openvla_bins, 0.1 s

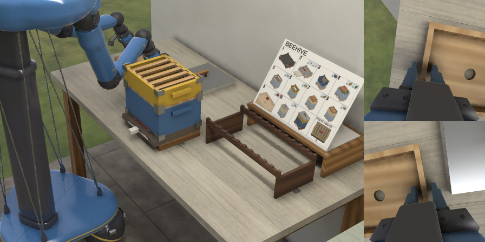R -121 -246 2867, 27 68 68, 57 45 -68, 36. L -266 -359 3039, 27 68 68, 57 46 -68, 36. Base. Camera 1381, 1 -84 -54

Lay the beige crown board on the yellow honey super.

128 128 128 128 128 128 0 128 128 128 128 128 128 0 128 128 128
